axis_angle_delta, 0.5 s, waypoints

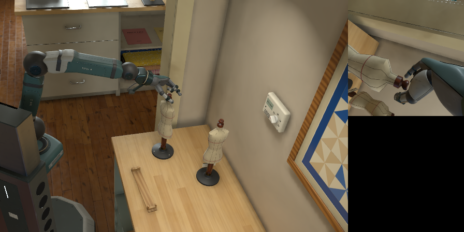R 345 -554 343, -17 -85 -51, 98 -20 0, 32, tips 15 14 125, 15 79 125, 6 44 74. Base. Camera -915 -901 1330, 74 20 -64, 34 -94 10

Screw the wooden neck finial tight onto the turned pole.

position: 2.9 1.0 -0.7; rotation: -0.13 0.05 0.99 3.0; gripper: 3.4; thumb: 0.0 0.4 -0.1; index: 0.0 0.0 0.0; middle: -0.1 -0.1 0.0
base: -0.1 0.0 -0.2
